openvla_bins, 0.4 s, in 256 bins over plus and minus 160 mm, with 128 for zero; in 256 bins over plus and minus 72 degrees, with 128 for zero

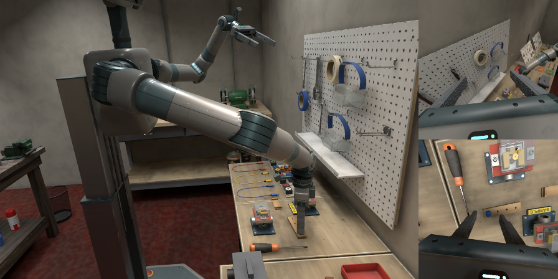R 339 314 1018, 8 94 32, 31 -33 89, 66. L 259 -445 1280, 67 58 -47, -70 28 -65, 128. Base. Camera 700, -9 -94 -32

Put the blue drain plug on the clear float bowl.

129 137 131 128 128 128 68 128 128 128 128 128 128 255 128 128 128
